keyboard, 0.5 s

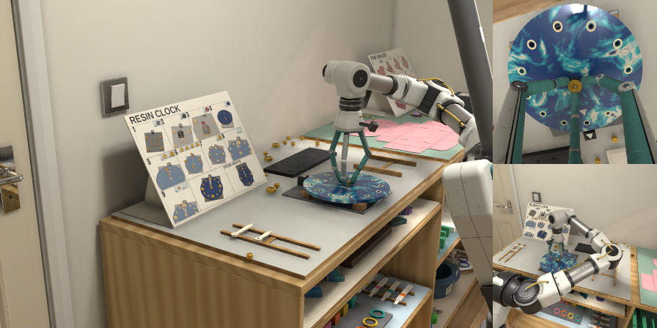R 279 528 1521, 0 100 0, -98 0 -18, 22, tips 0 -17 200, 15 9 200, -15 9 200. Base. Camera 1418, 0 30 95, 100 0 0

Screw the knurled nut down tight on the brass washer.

> f1 e53 x18 thumb 0 10 -4 index -14 -7 -6 middle 12 -8 -6
